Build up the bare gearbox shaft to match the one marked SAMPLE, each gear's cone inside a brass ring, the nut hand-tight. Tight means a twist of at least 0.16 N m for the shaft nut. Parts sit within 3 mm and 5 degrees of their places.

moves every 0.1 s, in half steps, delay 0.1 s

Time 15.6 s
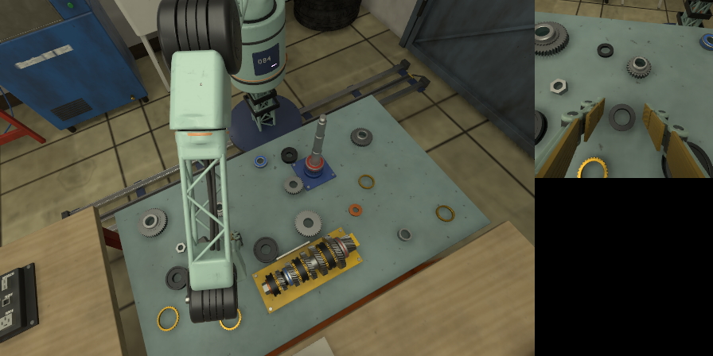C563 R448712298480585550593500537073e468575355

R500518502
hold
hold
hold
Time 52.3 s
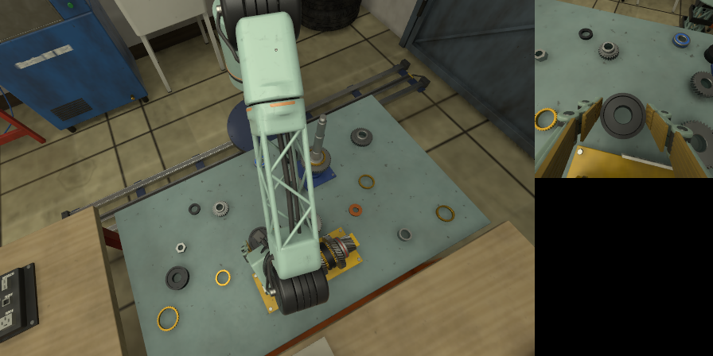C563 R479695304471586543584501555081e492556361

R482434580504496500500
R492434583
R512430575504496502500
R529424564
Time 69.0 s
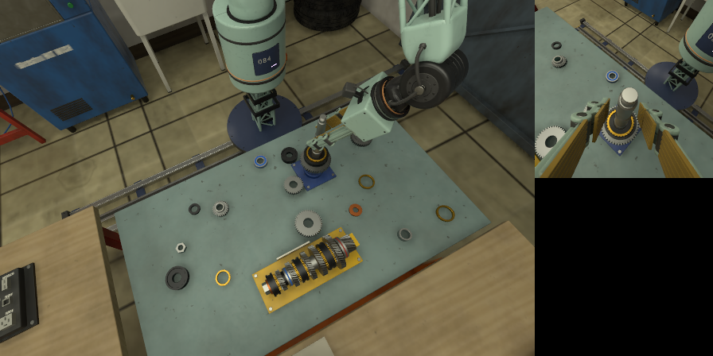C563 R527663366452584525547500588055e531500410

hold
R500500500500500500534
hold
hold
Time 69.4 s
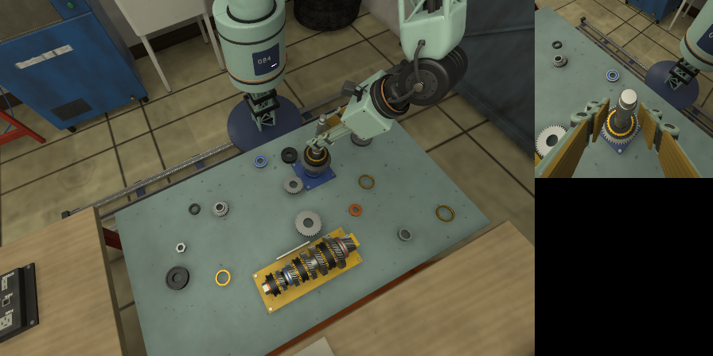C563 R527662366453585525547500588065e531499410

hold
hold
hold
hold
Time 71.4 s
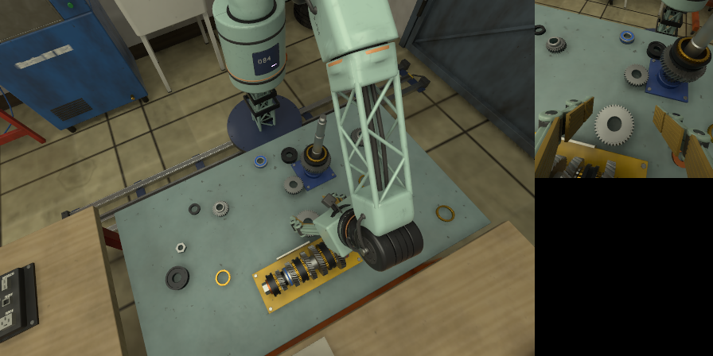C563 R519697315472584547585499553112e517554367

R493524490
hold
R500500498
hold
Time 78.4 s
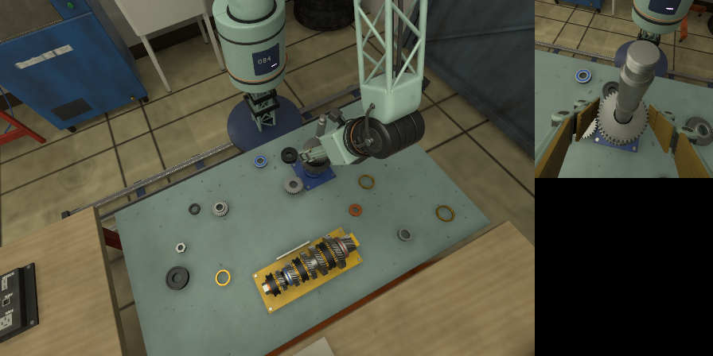C563 R527680366472584545585500553091e524514393

hold
R500506500498500500523
hold
hold
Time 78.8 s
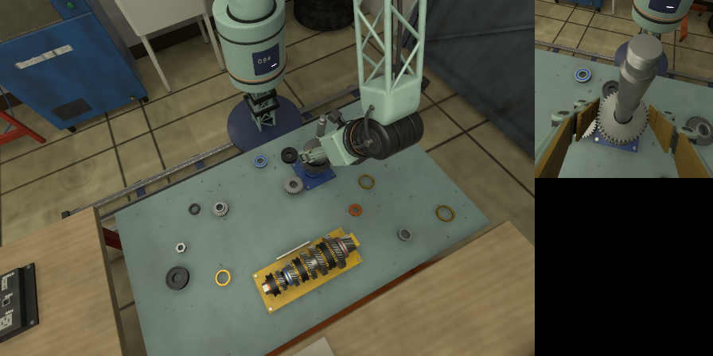C563 R527680366472585545585500553091e524514393

R500506500500500500500
hold
hold
R505498492
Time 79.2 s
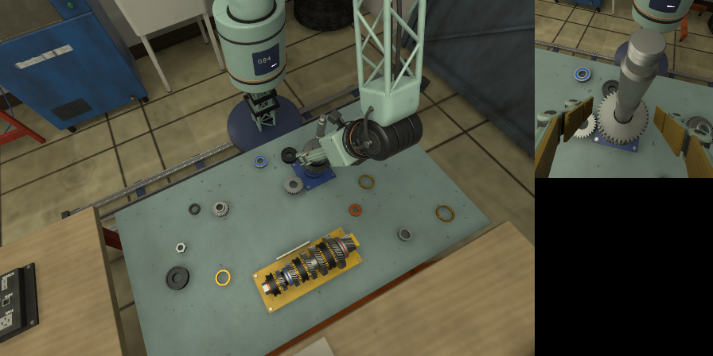C563 R527681366472585545585500553114e524514393

R514496475
R531496454496500498500
R549500436492498495500
R563508431487496493460
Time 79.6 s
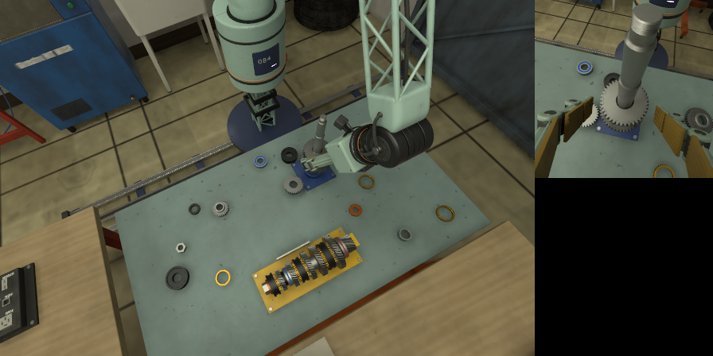C563 R534680357473586543584500554114e526518391

R569518431485496491460
R573522432483498489460
R575522432481498487460
R577522434481496487470
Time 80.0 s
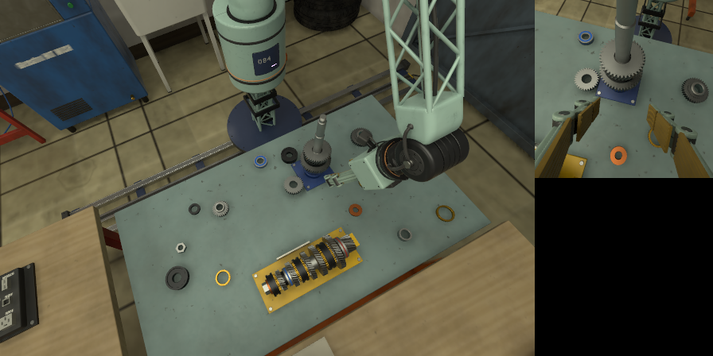C563 R550684342478592533583500555075e532524389

R577524434479496486500
R577524436479498486500
R577522436479498486500
R577524434479498486500
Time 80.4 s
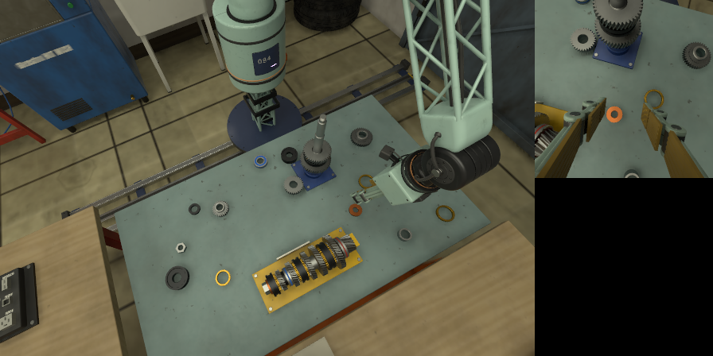C563 R569690326486597520582500558060e539530388

R575524436479498486500
R577524436481498485500
R579524434481496485500
R575522436481496485500
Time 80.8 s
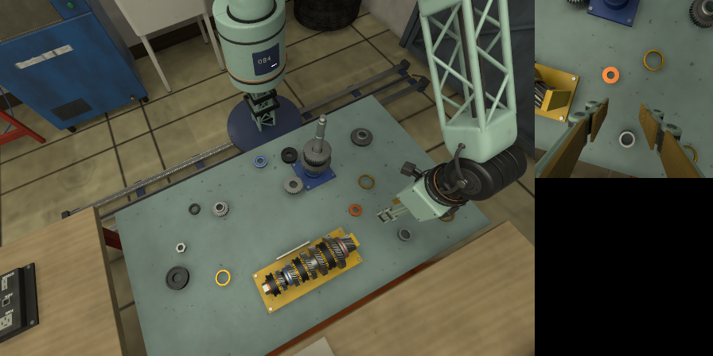C563 R584694314493599510581500559060e544538387

R568526443481498487500
R553528454485498489500
R534532471489498491500
R515524487491500493500
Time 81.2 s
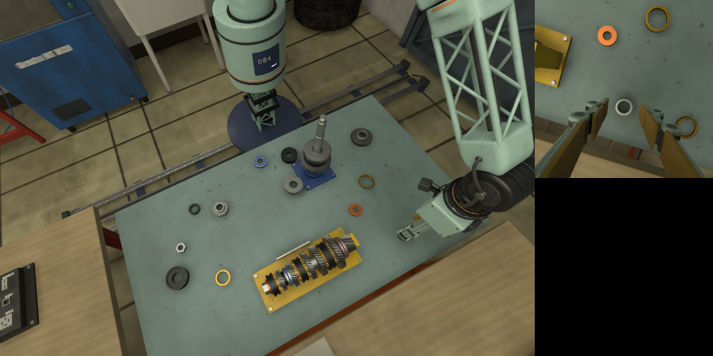C563 R596701304499600502580500560060e549546385

R506510496
R502500498
hold
hold
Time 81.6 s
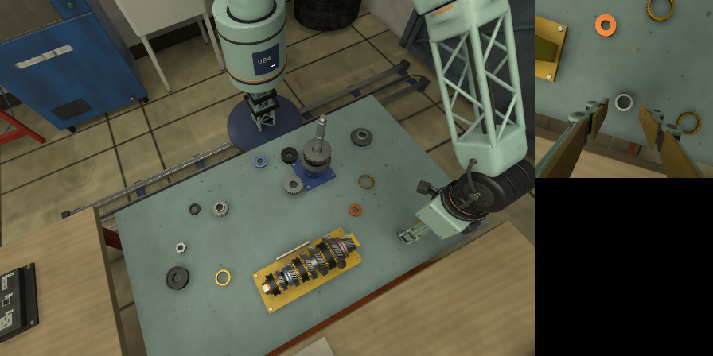C563 R596701304500600500580500560060e548545385

R498522502
R498544502
R498554502
R500544500
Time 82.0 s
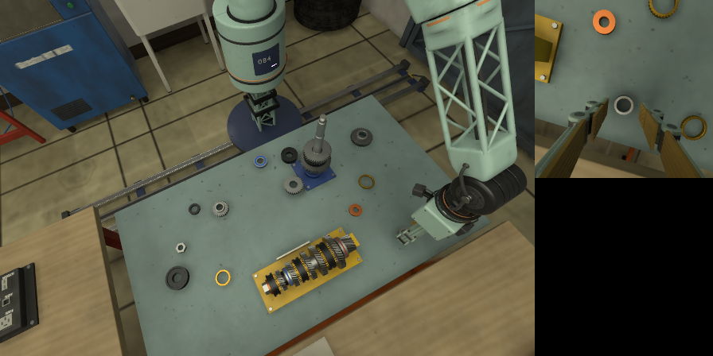C563 R596709304500600500580500560060e549550383

R500532500
R500524500
hold
R500502500
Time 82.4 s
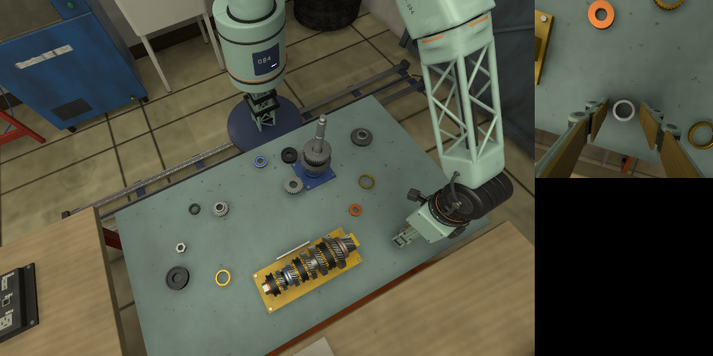C563 R596714304500600500580500560060e550554382

hold
R500500500500500500468
hold
hold
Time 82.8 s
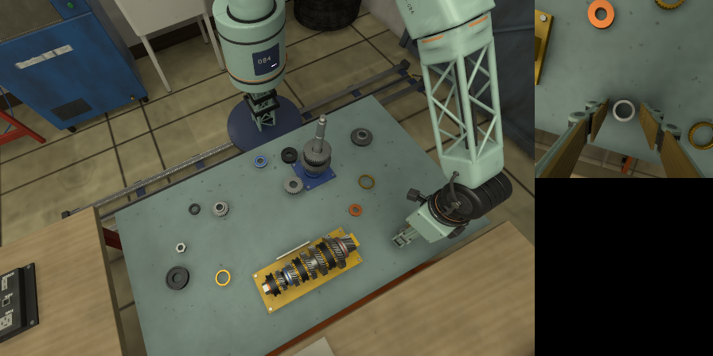C563 R596714304500600500580500560048e550553382

hold
hold
hold
hold
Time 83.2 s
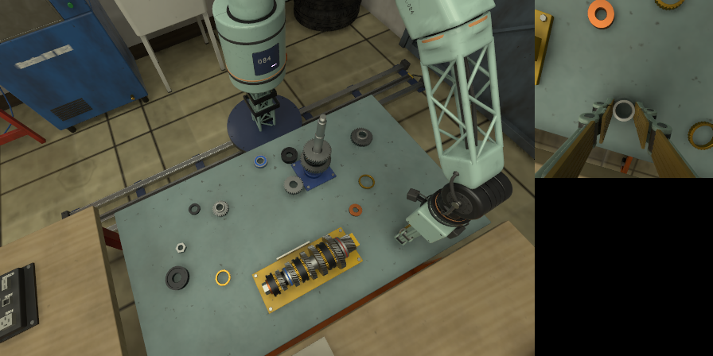C563 R596714304500600500580500560038e550553382

hold
R500478502
R496452504
R489422511
R479408518
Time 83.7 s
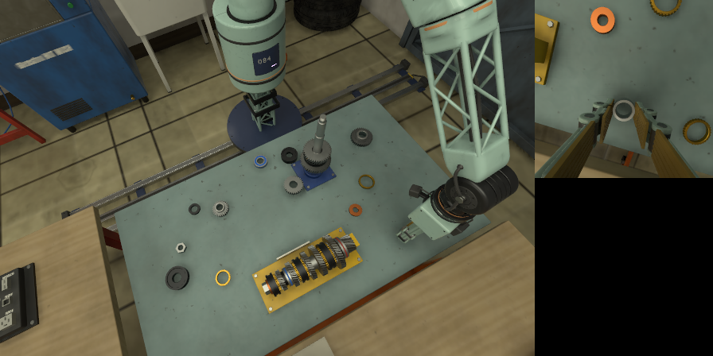C563 R595705305501600499580500560038e548545385

R464406533
R453412544
R444424550
R438430555
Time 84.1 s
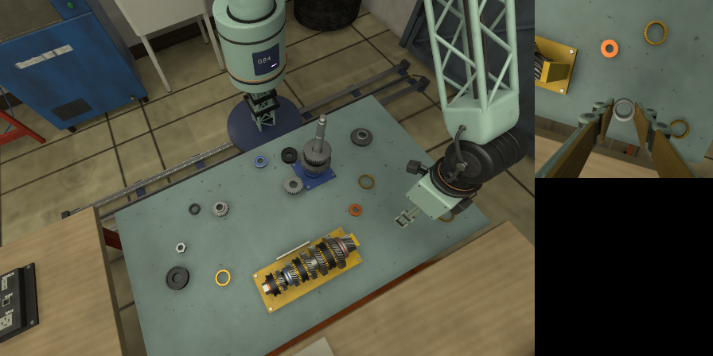C563 R583684315502600497580500560038e540524393

R438430555
R438428555
R440426553
R442426553
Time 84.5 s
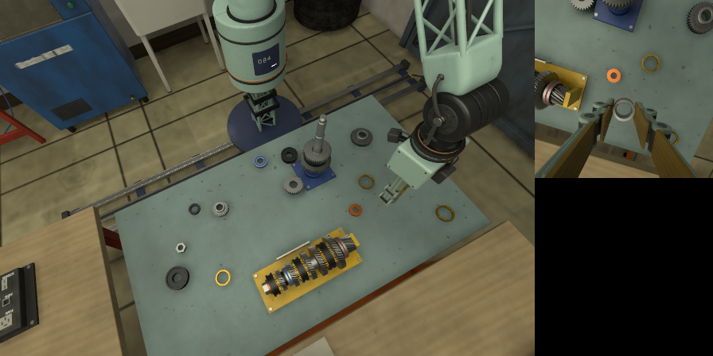C563 R572671326502600498580500560038e530505404

R442424553
R444424552
R444422552
R444422550
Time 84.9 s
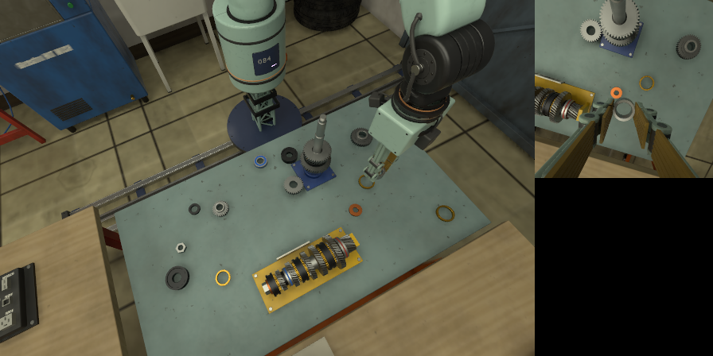C563 R559654337502600498580500560038e520489417

R442426551
R438428553
R436434559
R432442561
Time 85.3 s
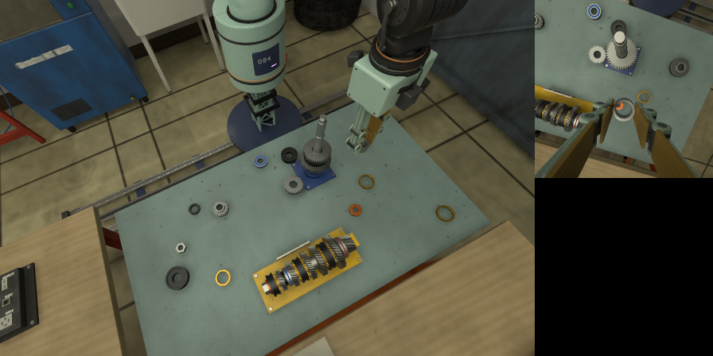C563 R544637351502600498580500560038e509475431

R429454564
R429466564
R440484553
R453498542
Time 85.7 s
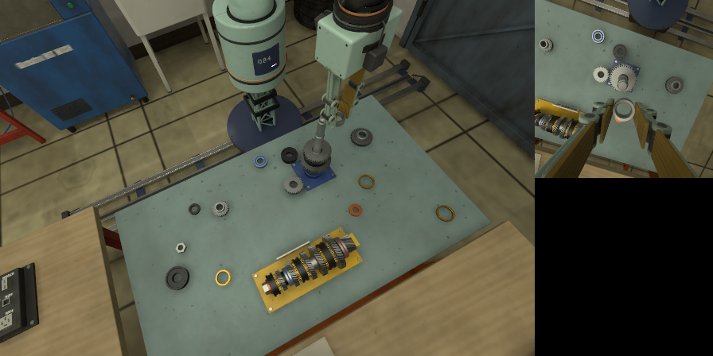C563 R531631362502600498580500560038e499466445

R472512524
R485516513
R494512504
R498504502
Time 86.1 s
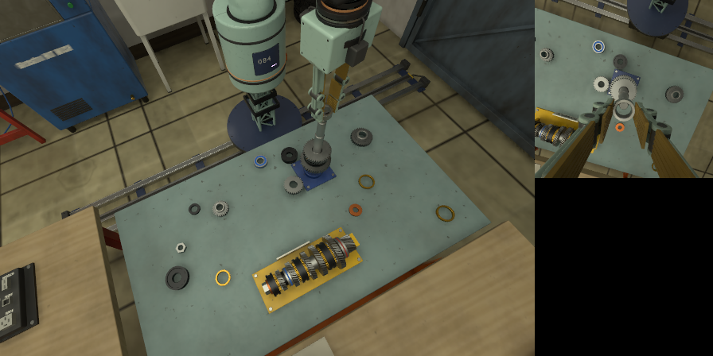C563 R527633366501600500580500560038e498466445

hold
hold
R498520500
R498540500
R500560498
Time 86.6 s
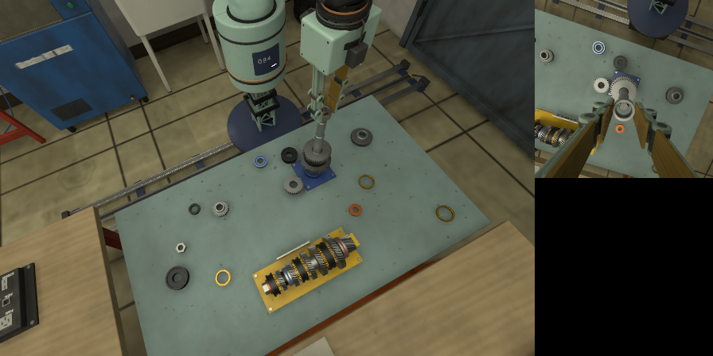C563 R527636366500600500580500560038e499467442

R500566500
R502566500
R500556502
R500542500
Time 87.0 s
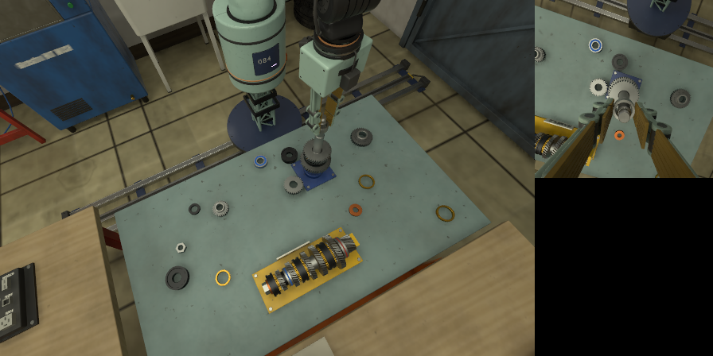C563 R527651366500600501580500560038e503473432

R500534500
R500534500
R500542500
R500556500
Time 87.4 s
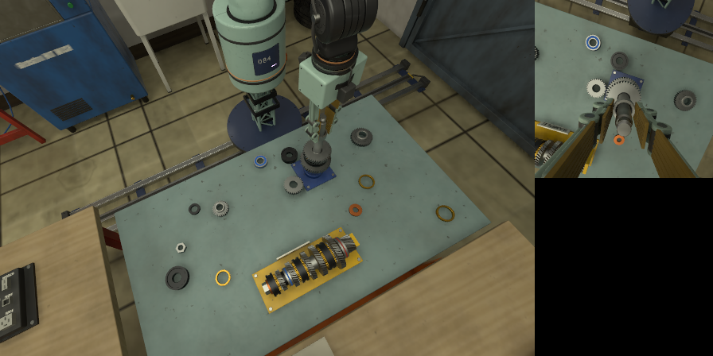C563 R527660366500600500580500560038e505477426

R500566500
R500560500
R500546500
R500532500
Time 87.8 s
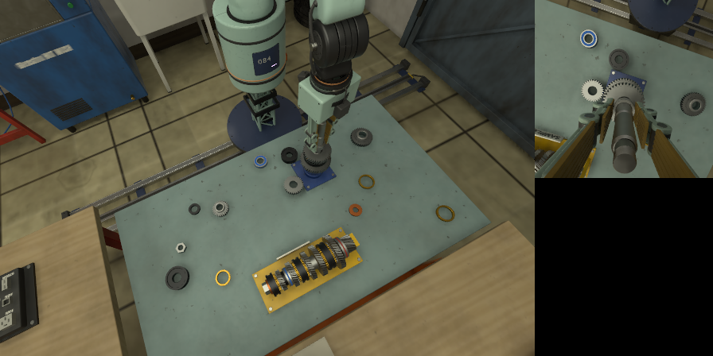C563 R527673366500600500580500560038e508484417

R500524500
hold
R500502500
hold
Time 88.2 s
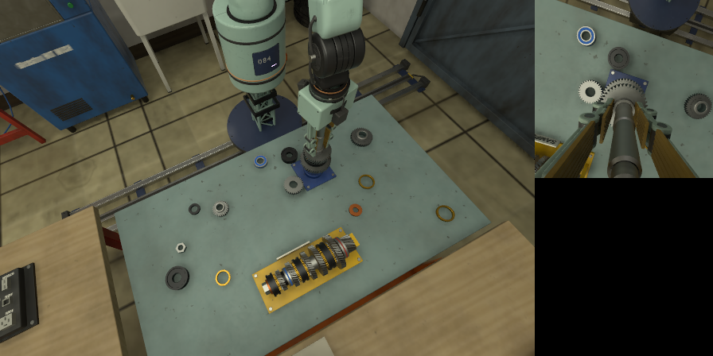C563 R527676366500600500580500560038e509486415

R500502500
R500502500500500500523
hold
hold
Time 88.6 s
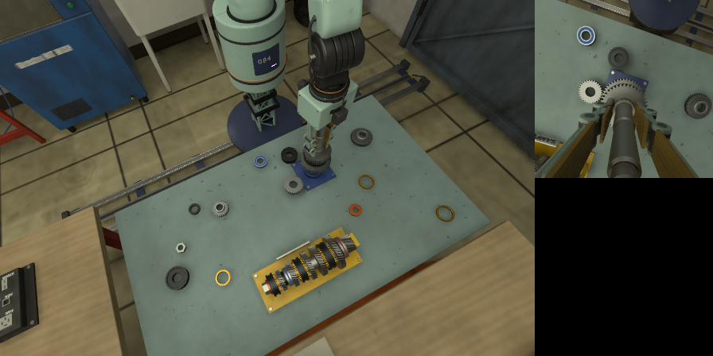C563 R527677366500600500580500560053e509486415

hold
R502498500
R515488491
R533476483502498502500
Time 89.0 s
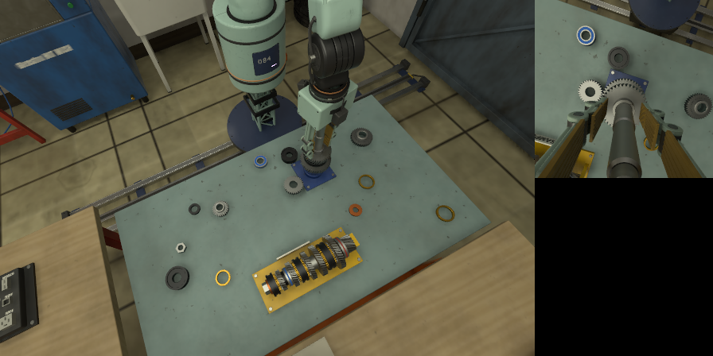C563 R529676365500600500580500560062e509486416

R557474488509498507500
R578482498515498513500
R590498523519500515500
R588512549521502516540
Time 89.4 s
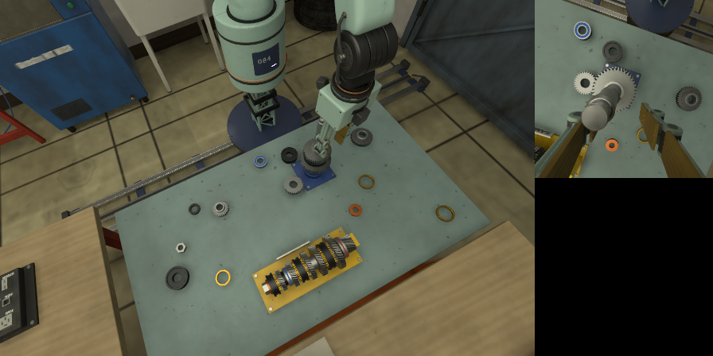C563 R544671366492599510579500561062e521489417

R581526564521504514540
R574538571521506512540
R564548571521506512537
R562558571523506512500
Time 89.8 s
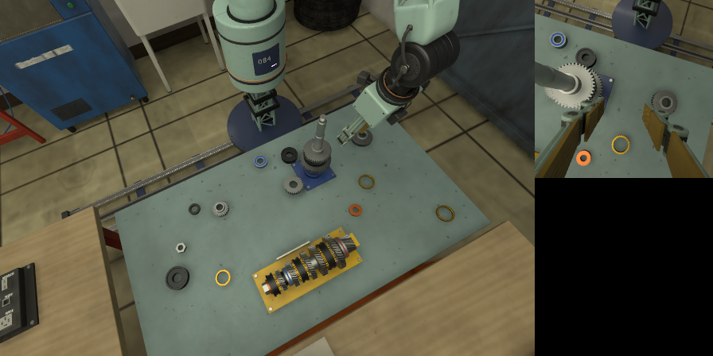C563 R558677378482596522581501558088e540500415

R560564570523506512500
R555564568523506510500
R551564566521506508500
R545562559519508507500
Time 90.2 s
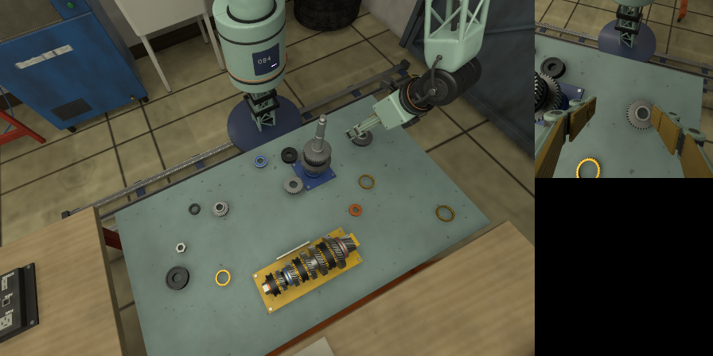C563 R571690393473589537583502556104e557517410

R531552540512506503500
R514540521506504500500
R505522508
hold
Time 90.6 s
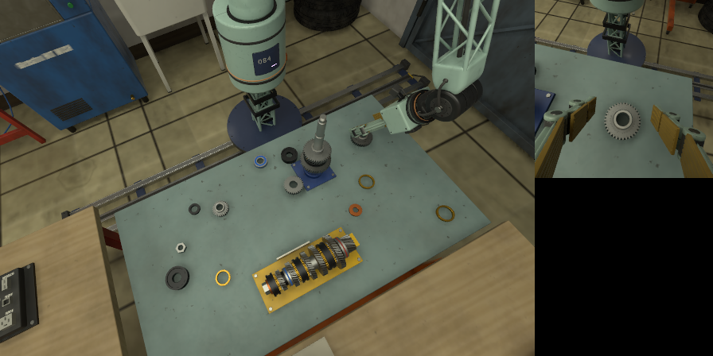C563 R576701401471585544585501553104e563526408

hold
R500522500
R500544500
R500550500502500500500
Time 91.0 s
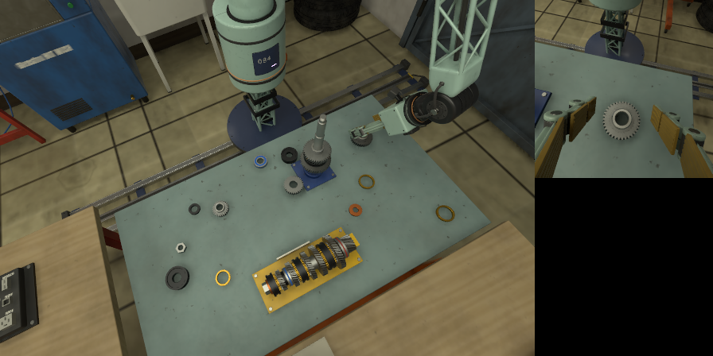C563 R576706401472585545585500553104e564530406

R500542500
R500534500
R500522500
R500510500
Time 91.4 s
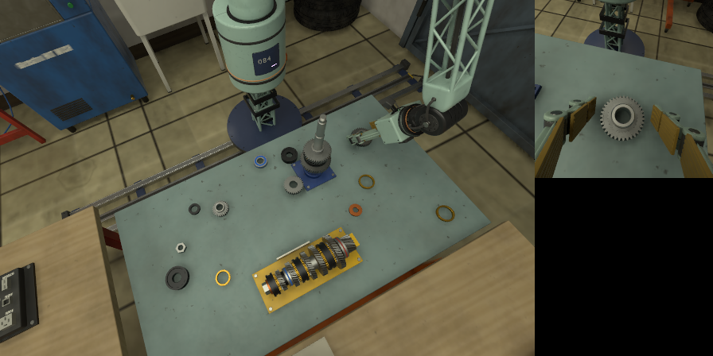C563 R576713401472584546585500553104e566536403

hold
hold
R500500500498500500468
hold
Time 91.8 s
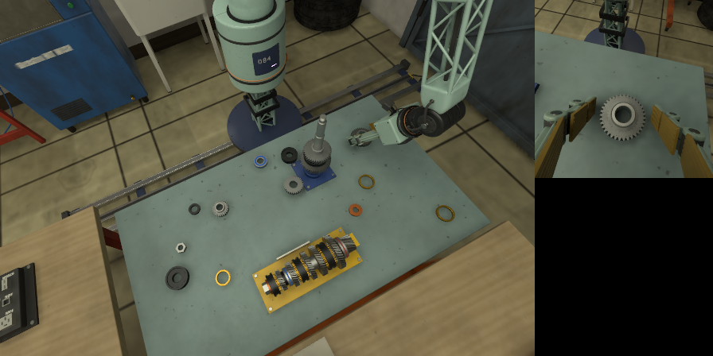C563 R576714401472585545585500553104e566536403

hold
hold
hold
hold
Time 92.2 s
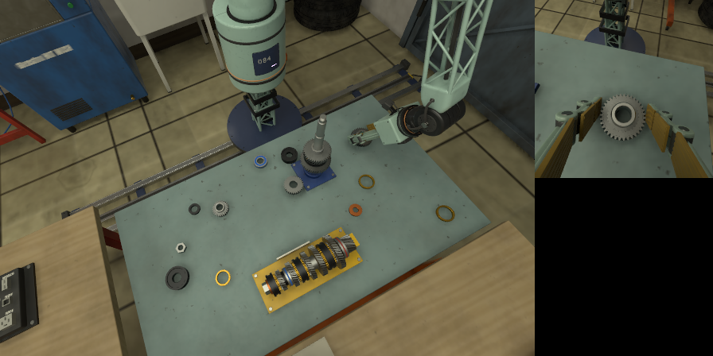C563 R576714401472585545585500553083e566536403

hold
hold
R500478500
R498454498
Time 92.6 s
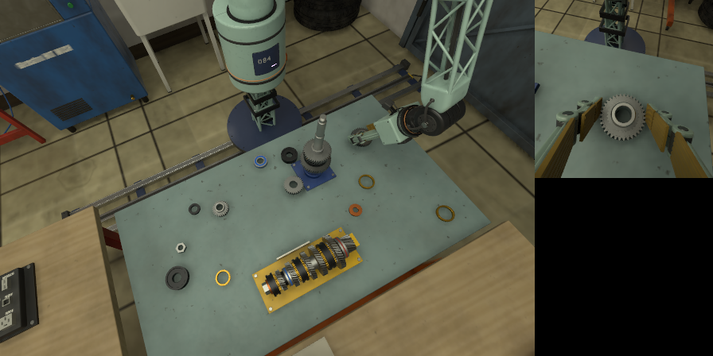C563 R576711401472585545585500553082e566535404

R494424496
R487402491
R477394486
R468398480
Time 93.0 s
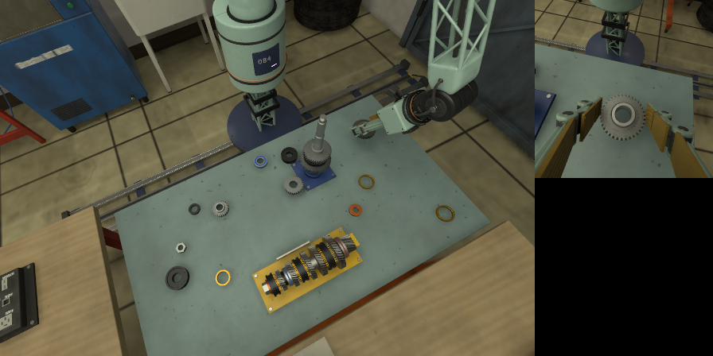C563 R573691398473586544585500553082e558519409

R460406477504500502500
R454406475
R454408473
R456408473
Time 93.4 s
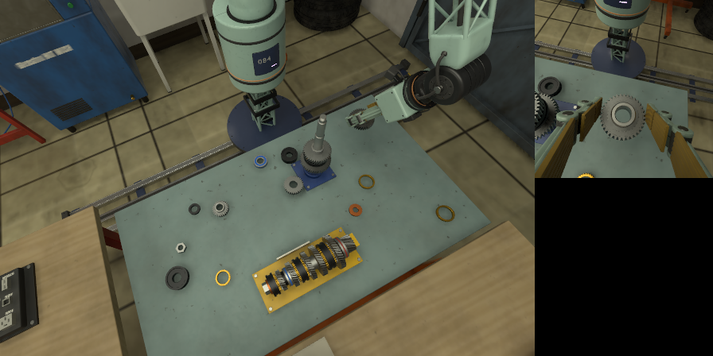C563 R563670393474586545585499552082e546505413

R458406473502500504500
R458404473
R460404475
R460404479500500502500
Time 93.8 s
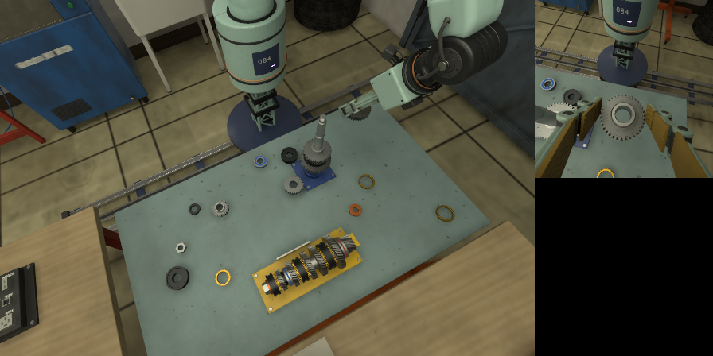C563 R555652388474585545586499552082e534494418

R460406477
R456408473
R447422462
R436436453
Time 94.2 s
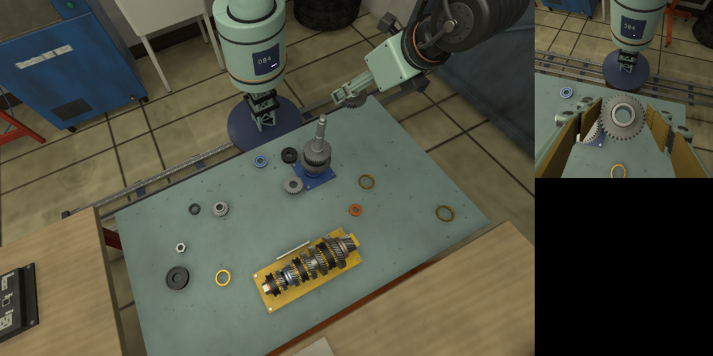C563 R543631381474586544586499552082e523485424

R429462441
R429486439502498504500
R444506446
R459516461
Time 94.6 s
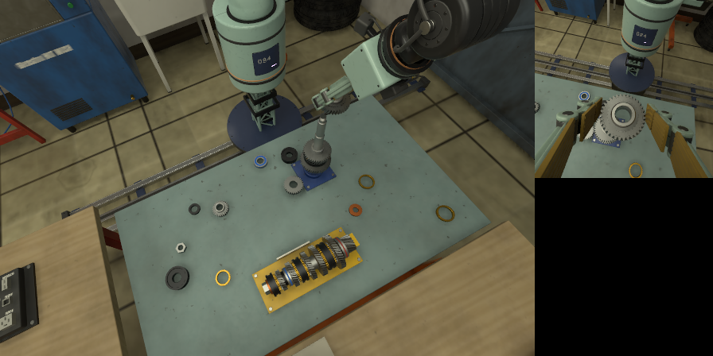C563 R529629368473585546586499552082e515486417

R476520476
R489520489
R498512496
R500502498498498500500
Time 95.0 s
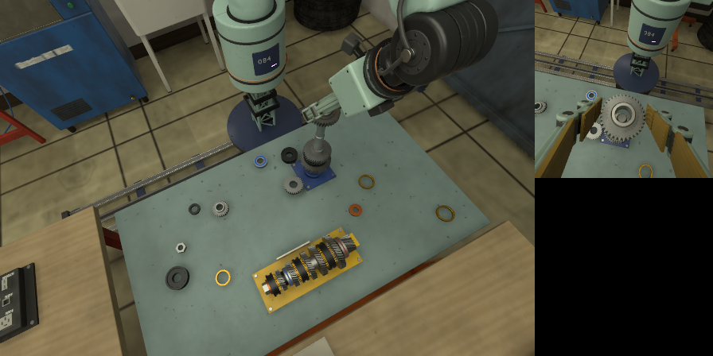C563 R527633366472585545585500552082e515489414

hold
R500496500
R500500500
R500514500
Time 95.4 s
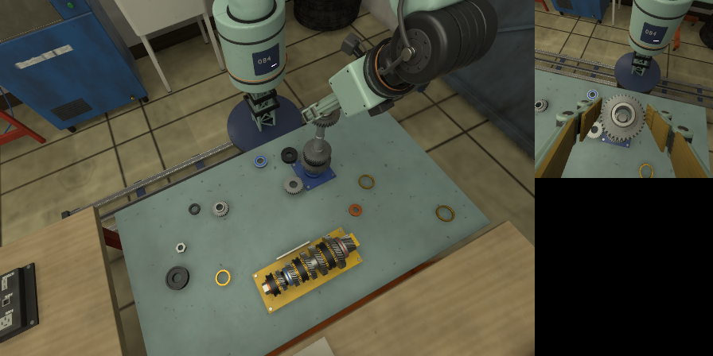C563 R527633366472585545585500553082e514489414

R502532500
R502550498
R500562498
R500564500
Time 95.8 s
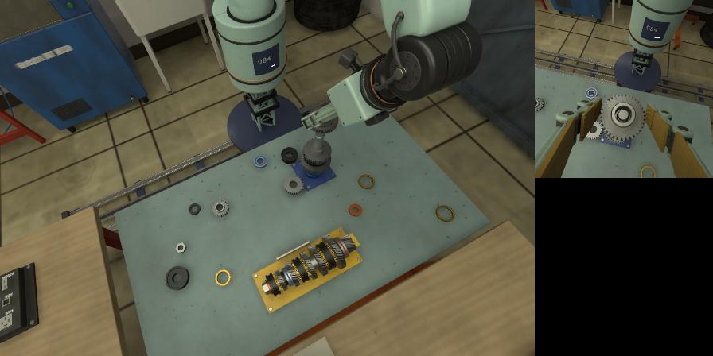C563 R527644366472585545585500553082e517494409

R500554500
R500540500
R502530500
R502526500
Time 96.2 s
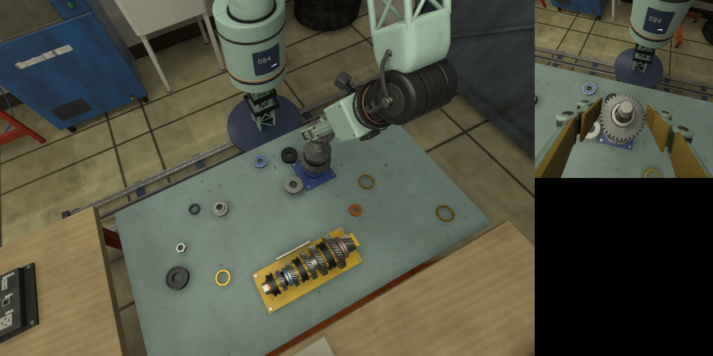C563 R527655366472585545585500553082e519499405

R500530500
R500542500
R500550500
R500548498
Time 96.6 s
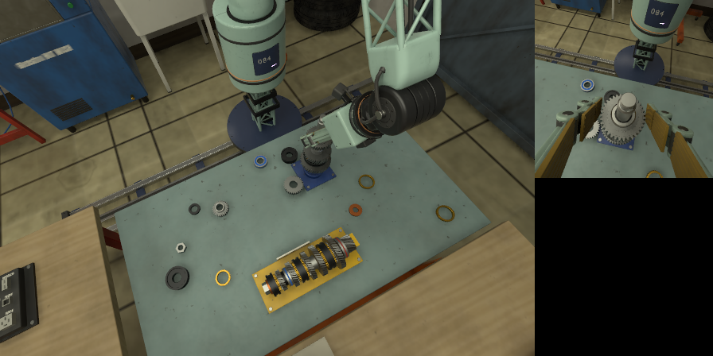C563 R527664366472585545585500553082e520504400

R500538500
R500526500
R500518500
R500506500
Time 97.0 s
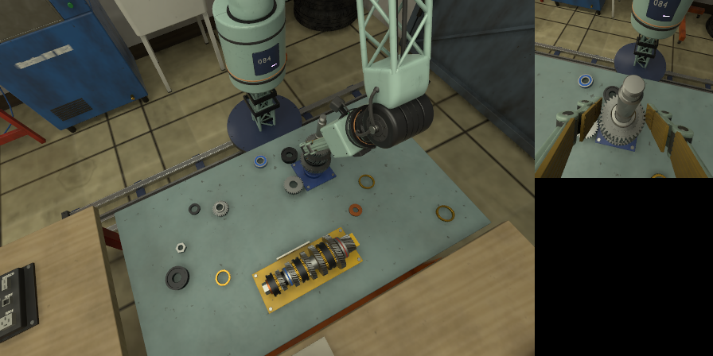C563 R527671366472585545585500553082e522508397

hold
hold
R500502500500500500523
hold
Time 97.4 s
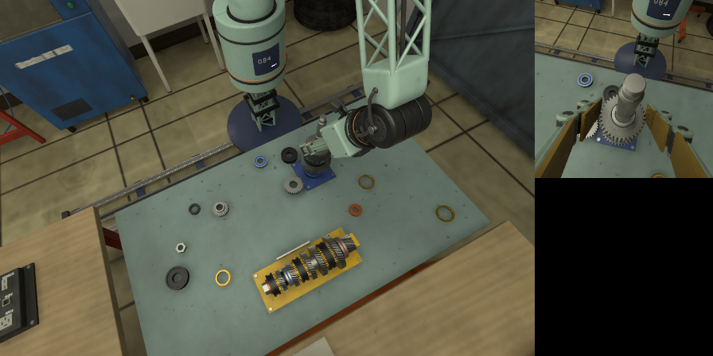C563 R527671366472585545585500553087e522508397

hold
hold
hold
hold
R505496492
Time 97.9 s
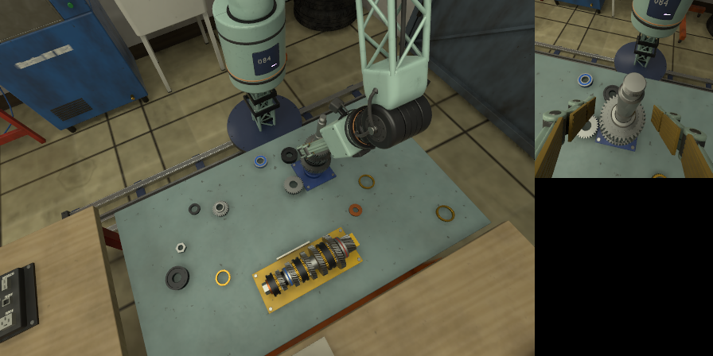C563 R527671366472585545585500553106e522508397

R514486475
R533484455498500498500
R556486442494500496500
R573498438492500495471
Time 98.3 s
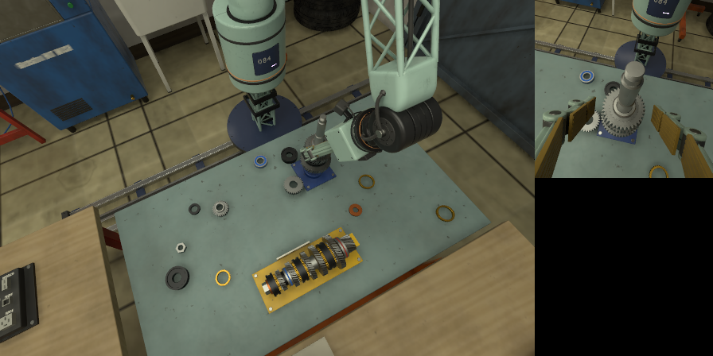C563 R532668359473586544585500553106e524510396

R586514443487498493500
R591524451485500491500
R595528461485502491500
R596532465485502489500
